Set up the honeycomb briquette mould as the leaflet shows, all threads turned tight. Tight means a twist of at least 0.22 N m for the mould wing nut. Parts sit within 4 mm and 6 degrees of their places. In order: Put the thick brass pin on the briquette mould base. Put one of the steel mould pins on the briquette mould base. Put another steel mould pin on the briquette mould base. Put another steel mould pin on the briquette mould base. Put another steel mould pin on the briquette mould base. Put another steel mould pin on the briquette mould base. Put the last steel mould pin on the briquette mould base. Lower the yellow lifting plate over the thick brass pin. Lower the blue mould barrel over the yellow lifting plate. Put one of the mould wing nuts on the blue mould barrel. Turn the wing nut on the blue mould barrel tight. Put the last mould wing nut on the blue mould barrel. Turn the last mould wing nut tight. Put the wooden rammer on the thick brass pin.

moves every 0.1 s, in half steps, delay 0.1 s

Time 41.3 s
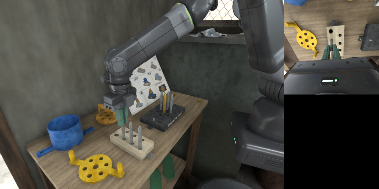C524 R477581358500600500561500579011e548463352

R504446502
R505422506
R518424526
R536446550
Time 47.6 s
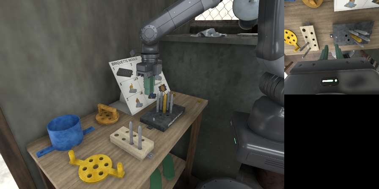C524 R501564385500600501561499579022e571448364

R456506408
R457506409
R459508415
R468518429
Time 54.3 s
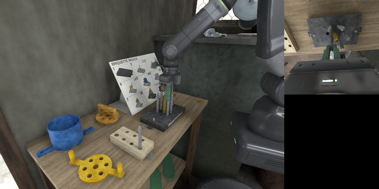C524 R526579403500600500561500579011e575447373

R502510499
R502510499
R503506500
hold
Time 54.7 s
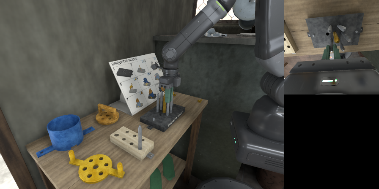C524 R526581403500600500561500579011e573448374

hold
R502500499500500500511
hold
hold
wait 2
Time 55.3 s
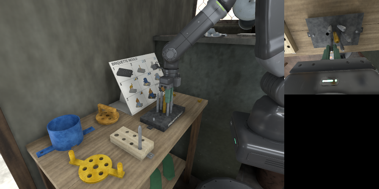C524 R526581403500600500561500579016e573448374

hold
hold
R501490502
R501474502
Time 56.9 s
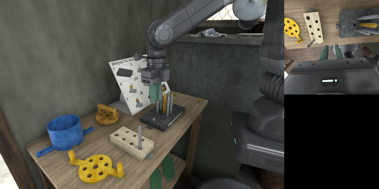C524 R506564368500600501561499579022e577446359

R452508416
R457510422
R467524442
R479546463
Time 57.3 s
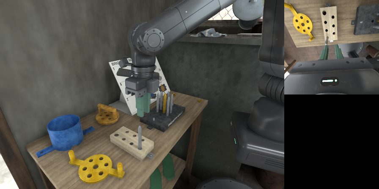C524 R495567349500600501561499579022e569450351

R491556482
R498554494
R503542500
R502526503
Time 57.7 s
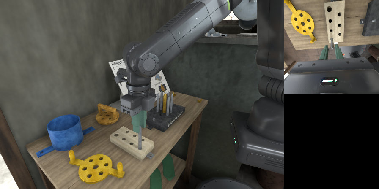C524 R493579346500600500561500579022e560455347

R502512503
hold
hold
hold
R503498500
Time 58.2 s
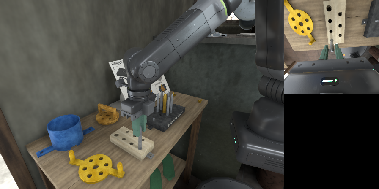C524 R493581346500600500561500579022e558457346

hold
R504498502
hold
hold
R503498500500500500478
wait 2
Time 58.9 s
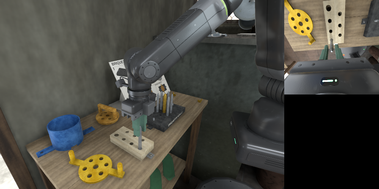C524 R493581346500600500561500579021e558457346

hold
hold
R501488502
R501472502
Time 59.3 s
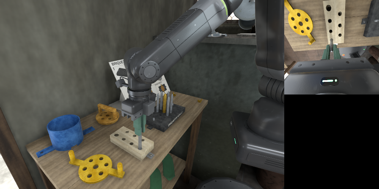C524 R493581346500600500561500579011e558457346

R504446502
R505420504
R509418518
R519434541
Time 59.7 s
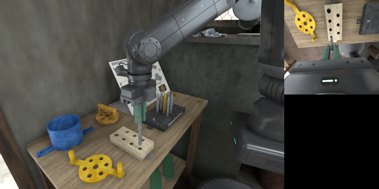C524 R493568347500600500561500579011e565452348

R530460568
R537486587
R542502596
R545506600
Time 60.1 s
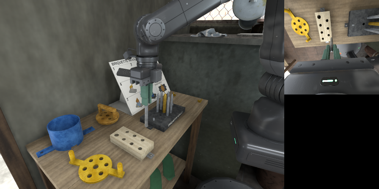C524 R500561362500600500561500579011e573447355

R545504600
R545504600
R543506598
R543506598
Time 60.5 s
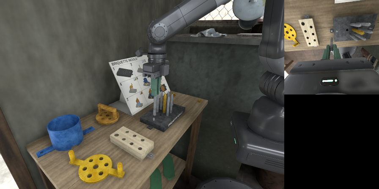C524 R510563385500600500561500579011e578445363

R539510586
R532518571
R522534548
R512546526
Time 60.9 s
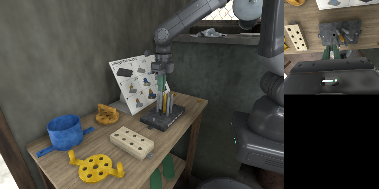C524 R517567402500600500561500579011e579445370

R505540509
R501528502
R502512499
hold
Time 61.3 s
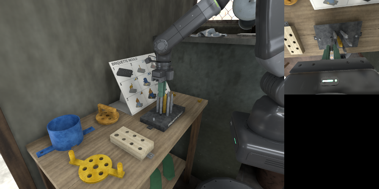C524 R518575405500600500561500579011e573448373

R503498500
hold
hold
R502500499
R500502497
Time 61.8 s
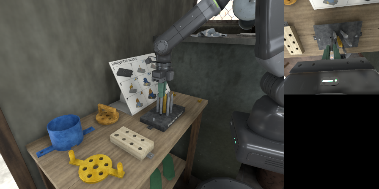C524 R518575405500600500561500579011e573448373

R502504499
R502506499
R500508500
R502510499
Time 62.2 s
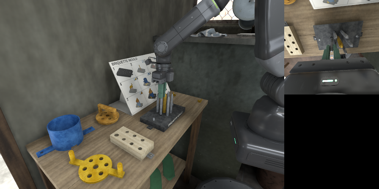C524 R518576404500600500561500579011e572449374

R503510500
R503510500
R502510499
R502510499
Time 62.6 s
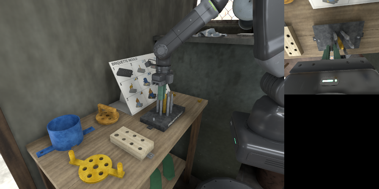C524 R518579405500600500561500579011e570450374

R502508499
R503508500
R503506500
hold
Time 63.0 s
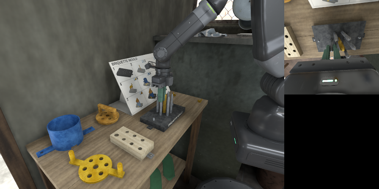C524 R518581404500600500561500579011e568450375

R502500499
hold
hold
R502500499500500500511
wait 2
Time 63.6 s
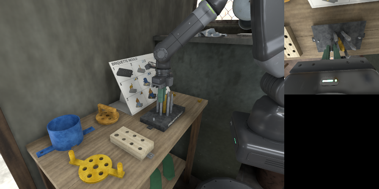C524 R518581404500600500561499579012e568451375

hold
R500492500
R500480500
R502458499500504500500
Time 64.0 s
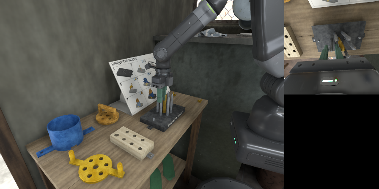C524 R518581404500600500561500579022e568450374

R503434498500512500500
R497426490500522500500
R486438473500528500500
R476464450500530500510
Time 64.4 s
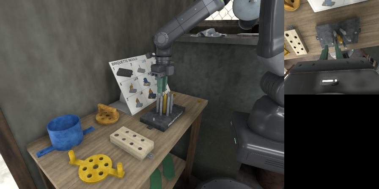C524 R517567403500600500571500571022e577446372

R465490429500532500500
R459508415500532500500
R456516410498532501500
R456518410498532501500
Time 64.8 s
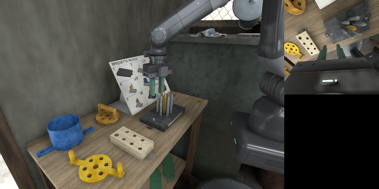C524 R509565386501600501586499552032e576446366

R457518412498532501500
R456516410498530501500
R457516412500530500500
R457518412500532500500
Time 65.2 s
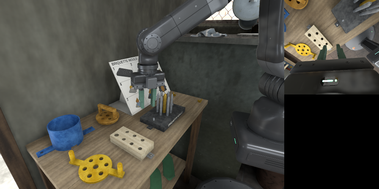C524 R499570366500600500595500530032e569449358

R457518412498532501500
R457516412498532501500
R457516412498530501500
R458516414498530501500
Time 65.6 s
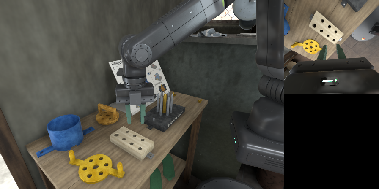C524 R488574346501600500600499505032e560455349

R459518415498532501500
R464528427500530500500
R474542447500530500500
R484550467500524503500
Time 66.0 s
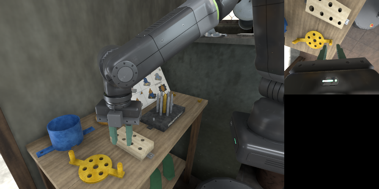C524 R479580329501600501598499482032e552463339

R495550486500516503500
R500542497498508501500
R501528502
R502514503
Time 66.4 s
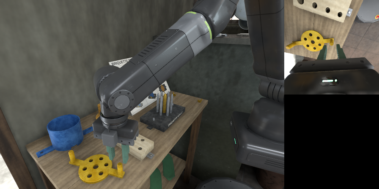C524 R478590326500600500596500471032e546469335

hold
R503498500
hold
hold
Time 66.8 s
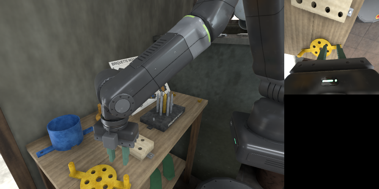C524 R478591326500600500596500472032e546470334

hold
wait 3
R510498487
R519498472500496500500
R526498462500494500500
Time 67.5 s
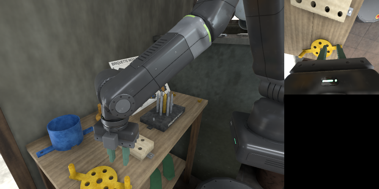C524 R479591325500600500596500472032e546470334

R528498455500494500500
R523498464500496500500
R517498479500496500500
R508498491
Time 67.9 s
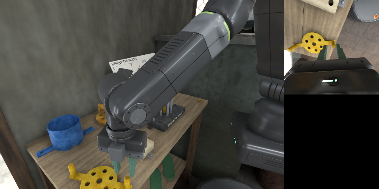C524 R484591316500600500597500476032e549468329

R503498498
hold
hold
R503510500
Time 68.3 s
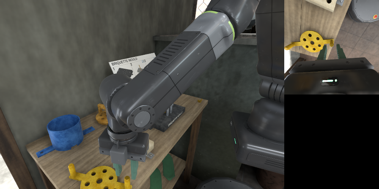C524 R484591315500600500597500477032e550468329

R503524500
R502536499
R502540499
R503530500
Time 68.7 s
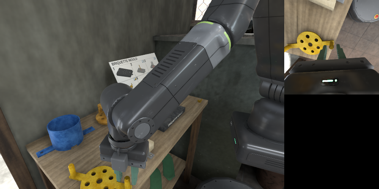C524 R484598314500600500597500477032e547471327

R503518500
hold
hold
R503498500500500500468
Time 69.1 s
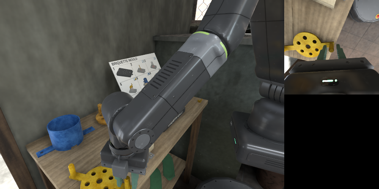C524 R485601314500600500597500477032e545474326

hold
hold
R501498502
hold
hold
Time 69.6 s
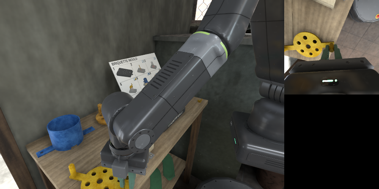C524 R485601314500600500597500477015e545474326

R501496502
R501484502
R504468505498502501500
R513448517500506503500
R524436534501508502500
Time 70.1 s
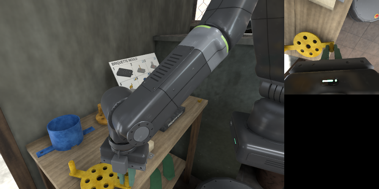C524 R485597315501600499597499475015e547472327

R539442556501510502500
R550456575501510502500
R555464581501510502500
R555464581501510502500
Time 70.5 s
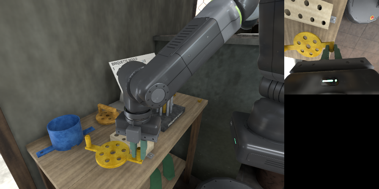C524 R494586329500600500595500468015e556461336

R557464583500510500500
R557464583500510500500
R555464581501510502500
R555464581501510502500
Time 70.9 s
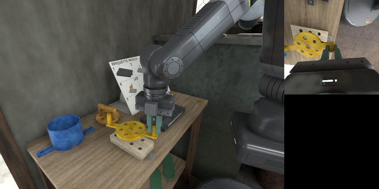C524 R506579347500600499592499461015e566452346

R557464583501510502500
R557464583503510500500
R557464583503510500500
R555466581501510502500
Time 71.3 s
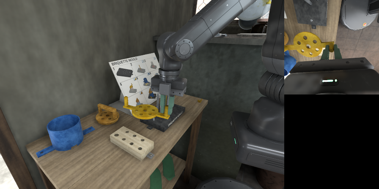C524 R519571365500600500588500453015e579445356

R554466582500510500500
R554464582500510500500
R554466579503510500500
R550468575503510500500
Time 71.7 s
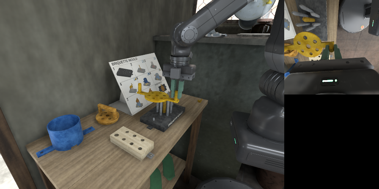C524 R531564383500600499584499446015e592441363

R543478565503510500500
R535490554503508500500
R523512536501506502500
R512530521501506502500
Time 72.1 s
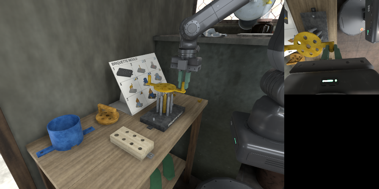C524 R540561396500600500580500440015e600439365

R505530509
R501518502
R500508500
hold
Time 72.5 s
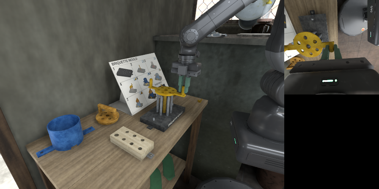C524 R541567398500600500579500439015e596440367

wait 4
R499498498
hold
hold
hold
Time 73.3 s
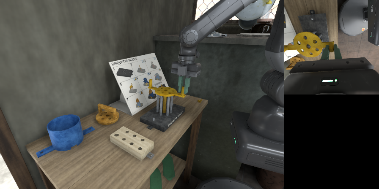C524 R540567398500600500579500439015e595440367

R500506500
R499514498
R498518497
R500520497
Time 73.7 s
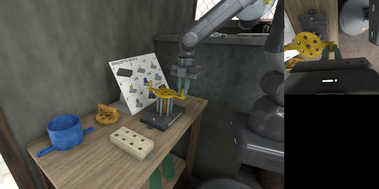C524 R540569397500600500579500439015e593441368

R502524499
R501532502
R500544500
R500554500
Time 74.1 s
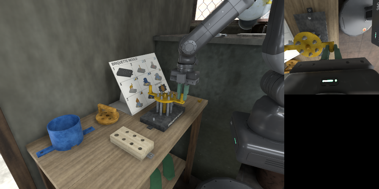C524 R540576397500600500579500439015e588442369

R500558500
R501558502
R503550500
R502540499
